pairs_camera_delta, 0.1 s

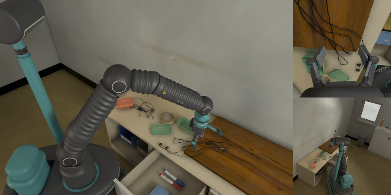R 251 217 1032, 4 79 61, -57 52 -63, 80. Camera 1282, -4 -79 -61

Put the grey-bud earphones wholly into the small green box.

position x=+16 y=+10 z=-5 rotation rx=-0.7 ry=-8.6 rz=-6.8
